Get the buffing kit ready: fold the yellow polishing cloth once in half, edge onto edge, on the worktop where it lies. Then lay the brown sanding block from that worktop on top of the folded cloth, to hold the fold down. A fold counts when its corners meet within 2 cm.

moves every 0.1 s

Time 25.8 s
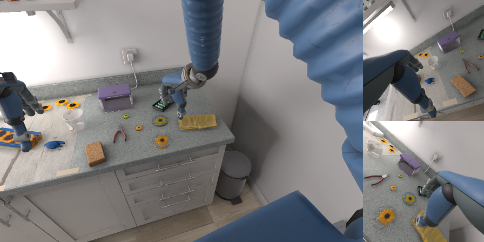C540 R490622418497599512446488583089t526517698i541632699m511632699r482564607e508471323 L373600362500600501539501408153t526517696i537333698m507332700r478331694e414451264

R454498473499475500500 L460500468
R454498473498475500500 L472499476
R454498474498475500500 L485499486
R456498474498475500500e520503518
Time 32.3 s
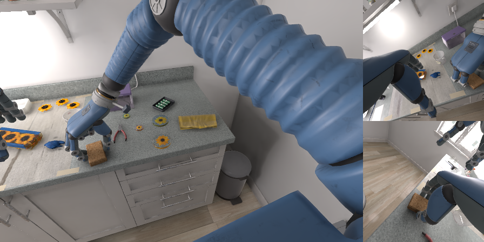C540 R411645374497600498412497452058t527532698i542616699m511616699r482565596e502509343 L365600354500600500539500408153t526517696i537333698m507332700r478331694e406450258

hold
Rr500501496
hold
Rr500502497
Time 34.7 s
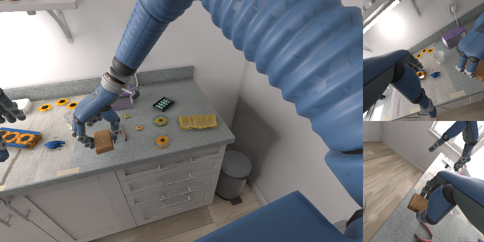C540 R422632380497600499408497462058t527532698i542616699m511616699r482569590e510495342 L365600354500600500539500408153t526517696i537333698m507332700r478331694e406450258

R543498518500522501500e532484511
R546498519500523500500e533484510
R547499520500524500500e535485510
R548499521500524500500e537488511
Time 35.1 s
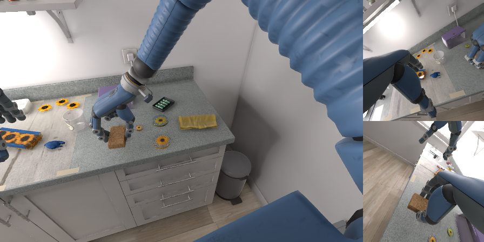C540 R435632386496600500401496486058t527532698i542616699m511616699r482569590e522488345 L364600354500600500539500408153t526517696i537333698m507332700r478331694e405450258

R548499521499525500500
R548499521499525499500
R548499521499525499500
R548499521500524499500
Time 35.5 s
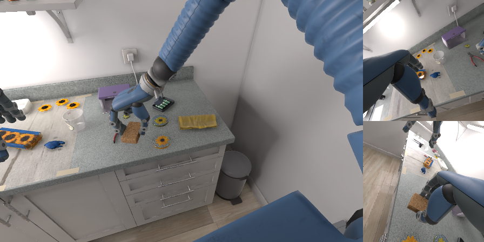C540 R450632393496600500401496514058t527532698i542616699m511616699r482569590e538483349 L364600354500600500539500408153t526517696i537333698m507332700r478331694e405450258

R548499521500524500500
R548500520500524500500
R549501520500524500500
R549501519499524500500
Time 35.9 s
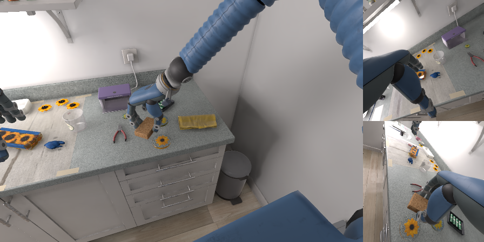C540 R464632400497600502409496540058t527532698i542616699m511616699r482569590e562486355 L364600354500600500539500408153t526517696i537333698m507332700r478331694e405450258

R548501519499524500500e570531514
R548500519500524500500e561530509
R547500519500525500500e551527505
R547500519500525500500e542524502
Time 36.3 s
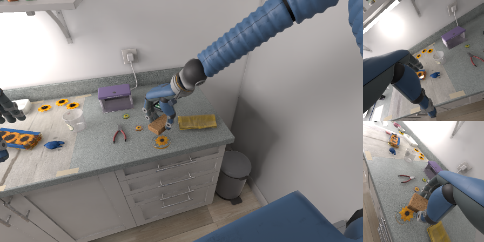C540 R479632407497600503423496564058t527532698i542616699m511616699r482569590e586496358 L364600354500600500539500408153t526517696i537333698m507332700r478331694e404450258

R546500520500525500500e536518499
R546500520499524499500e528515498
R546500520500524499500e522512498
R546500520500524499500e518510498
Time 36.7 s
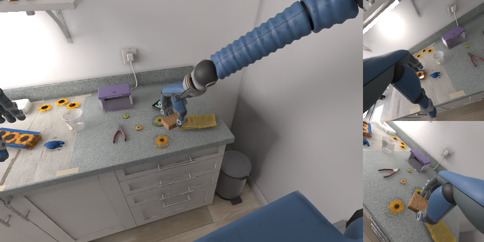C540 R493633414497600503443496582058t527532698i542616699m511616699r482569590e600502357 L364600354500600500539500408153t526517696i537333698m507332700r478331694e404450258

R546499520500524499500e514508498
R545499520500525499500
R545499520500525499500
R545502520500524499500
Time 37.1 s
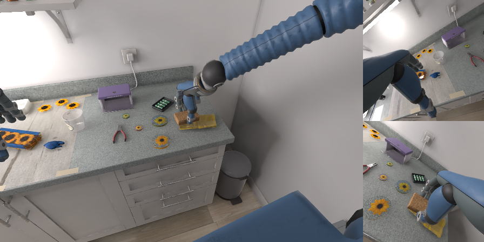C540 R508633421497600503468496595058t527532698i542616699m511616699r482569590e607505355 L364600354500600500539500408153t526517696i537333698m507332700r478331694e404450258

R546506521500524499500
R541513518500519498500e500512504
R530522513500513498500
R518525507
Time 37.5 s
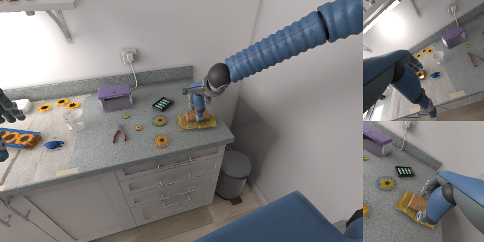C540 R519636426498600503486496599058t527532698i542616699m511616699r482569590e610507355 L364600354500600500539500408153t526517696i537333698m507332700r478331694e404450258

R508522503
R502515500
hold
hold
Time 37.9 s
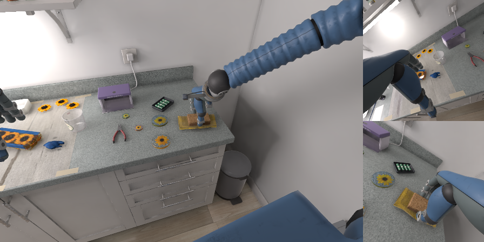C540 R521643427499600504488496599058t527532698i542616699m511616699r482569590e609510356 L364600354500600500539500408153t526517696i537333698m507332700r478331694e404450258

R500499498500500500500
hold
hold
hold
Rt500509499i499495499m500495499
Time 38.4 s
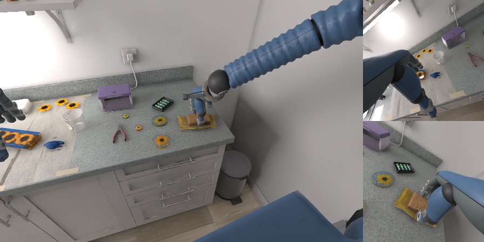C540 R521643427499600503488497599058t527532698i542616699m511617699r482569590e609510356 L364600354500600500539500408153t526517696i537333698m507332700r478331694e404450258

Rt500499500i500499500m500499500
Rt500499500i500502500m500501500
Rt500498500i500503500m500503500
Rt500497500i500504500m500504500
Rt500492500i500508500m500508500r500498504
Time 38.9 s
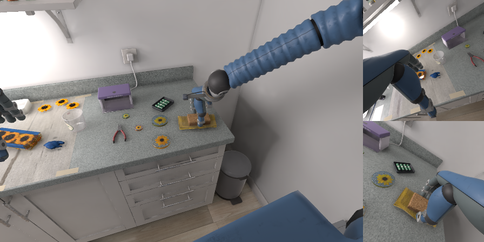C540 R521643427499600503488497599064t526530698i542620700m511620699r482569590e609511356 L364600354500600500539500408153t526517696i537333698m507332700r478331694e404450258

Rt500487500i500513500m500513500r500497509
R499498499t500490500r500496510
Rr500498510
Rr500499508
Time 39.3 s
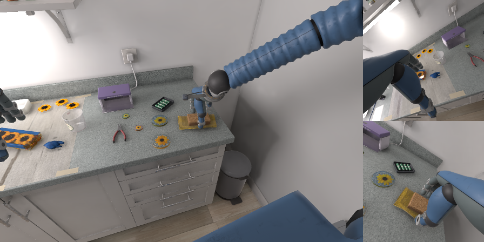C540 R521643427499600503488497599088t526518698i542632700m511632699r482565599e609511356 L364600354500600500539500408153t526517696i537333698m507332700r478331694e404450258

hold
hold
Rr500500501
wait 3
R500495498
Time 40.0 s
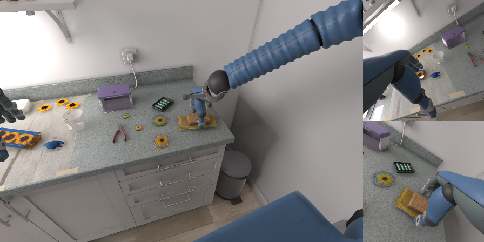C540 R521643427499600503488497599089t526517698i542632700m511632699r482564606e609511356 L364600354500600500539500408153t526517696i537333698m507332700r478331694e404450258

R500491498
R500482498
R500471499
R499460499e502482493
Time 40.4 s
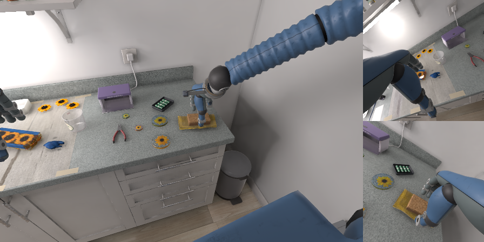C540 R521638427499600504488496599089t526517698i542632700m511632699r482564606e610508355 L364600354500600500539500408153t526517696i537333698m507332700r478331694e404450258

R499451499
R499447498
R500448498
R500455498
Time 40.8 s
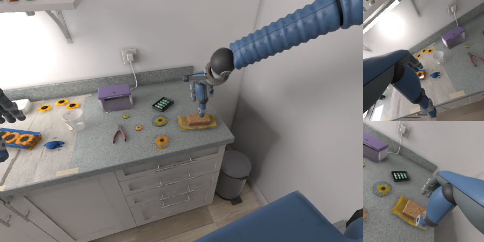C540 R521623427499600504488496599089t526517698i542632700m511632699r482564606e613501351 L364600354500600500539500408153t526517696i537333698m507332700r478331694e404450258

R500466499
R500478499
R500488499
hold
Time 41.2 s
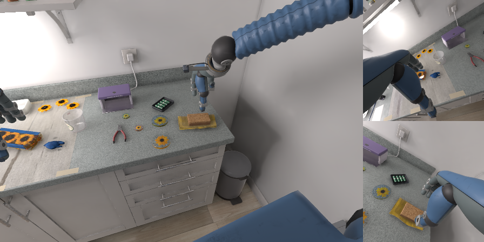C540 R521616427499600503488497599089t526517698i542632700m511632699r482564606e614496348 L364600355500600500539500408153t526517696i537333698m507332700r478331694e404450258

hold
L500499498
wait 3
R499498498
R498498498
hold
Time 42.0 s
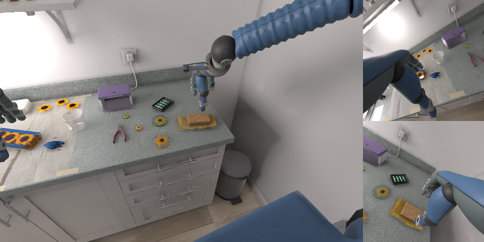C540 R521616427499600503488497599089t526517698i542632700m511632699r482564606e614496348 L364600354500600500539500408153t526517696i537333698m507332700r478331694e404450258

hold
R499498498
hold
hold
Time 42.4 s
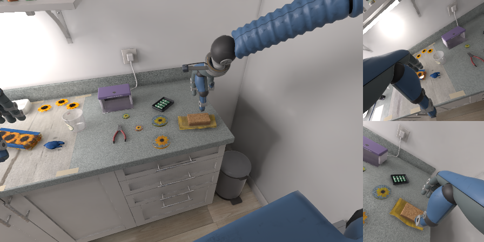C540 R521616427499600503488497599089t526517698i542632700m511632699r482564606e614496348 L364600354500600500539500408153t526517696i537333698m507332700r478331694e404450258

hold
hold
hold
hold
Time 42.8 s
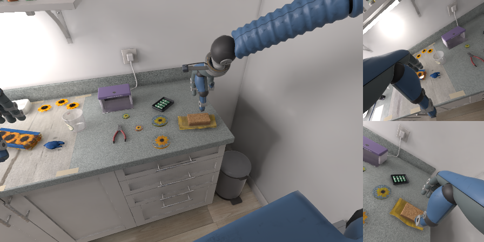C540 R521616427499600503488497599089t526517698i542632700m511632699r482564606e613496348 L364600354500600500539500408153t526517696i537333698m507332700r478331694e404450258

done
